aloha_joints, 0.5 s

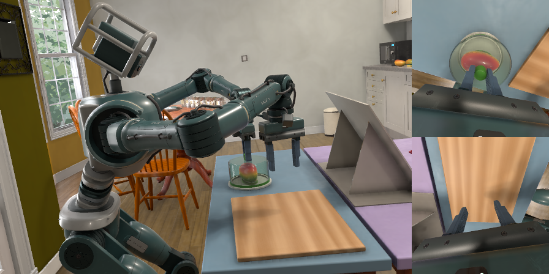R joints 94 52 -82 96 94 -102 126, 478 -273 910, 0 0 -100, -99 -15 0, 60. L joints 109 19 -108 97 -73 77 -107, 438 35 862, 0 0 -100, 0 -100 0, 25. Torso joints 264. Base. Camera 207 -1222 1199, 7 98 -19, 99 -10 -11
[1.904, 0.331, -1.877, 1.691, -1.270, 1.348, -1.867, 0.23, 1.649, 0.916, -1.426, 1.677, 1.641, -1.773, 2.195, 0.54, 0.264, 0.000, 0.000, 0.000]

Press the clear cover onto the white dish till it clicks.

[1.902, 0.333, -1.875, 1.693, -1.274, 1.346, -1.864, 0.20, 1.647, 0.917, -1.426, 1.679, 1.640, -1.771, 2.196, 0.54, 0.265, 0.000, 0.000, 0.000]
